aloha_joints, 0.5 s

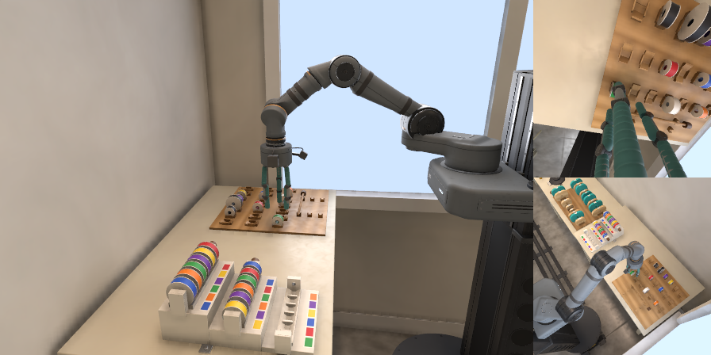R joints 38 -47 50 79 -16 60 -68, 621 -35 80, -1 0 -100, 87 -50 0, 57. Torso joints 748. Base. Camera 434 1081 556, 19 -93 -32, -98 -19 -3
[0.671, -0.813, 0.870, 1.387, -0.279, 1.041, -1.184, 0.44, 0.748, 0.000, 0.000, 0.000]

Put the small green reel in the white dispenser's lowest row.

[0.680, -0.824, 0.967, 1.395, -0.242, 0.918, -1.146, 0.44, 0.748, 0.000, 0.000, 0.000]
